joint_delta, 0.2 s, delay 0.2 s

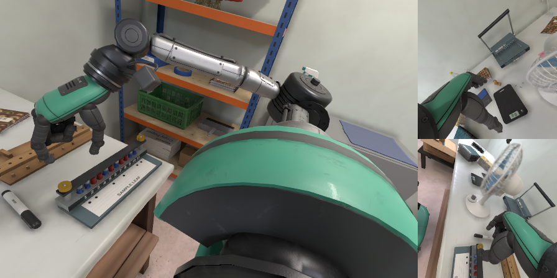R joints 81 103 -54 128 122 -63 -33, 394 -281 963, 2 4 -100, 54 84 4, 33, tips 15 14 124, 15 79 125, 6 43 74, -10 41 65, -22 39 59. L joints 104 53 -45 106 73 -109 41, 515 242 1132, 0 0 -100, -100 0 0, 96, tips 15 12 123, 21 -106 124, 4 -106 125, -13 -107 122, -28 -104 102. Torso joints 163. Base. Head -72 30. Camera 130 -86 1223, 15 -82 -55, -93 -31 22

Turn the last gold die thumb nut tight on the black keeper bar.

R538522463522513503497501t499500500i500500500m500500500r500499501l500500500 L497501499501499502500500 T501 B500500500 E500500
